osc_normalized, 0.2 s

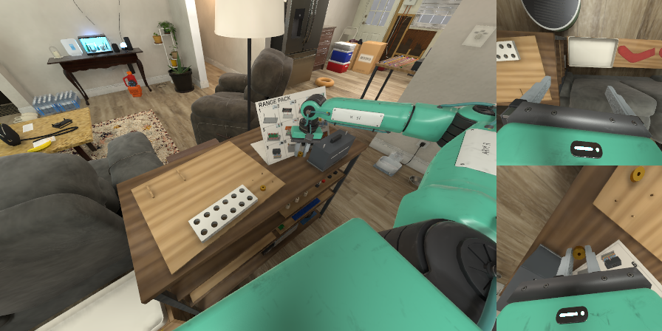R 512 -491 123, 0 1 -100, 52 86 1, 24. L 405 349 366, 0 0 -100, 0 100 0, 110. Base. Head -28 45. Camera 126 -38 603, 63 -33 -71, -46 -89 0

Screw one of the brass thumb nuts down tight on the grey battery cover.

[0.010, -0.260, 0.108, 0.004, 0.001, -0.006, 0.77, 0.000, 0.000, 0.000, 0.000, 0.000, 0.000, -1.00, 0.000, 0.000, 0.000, 0.000, 0.000]
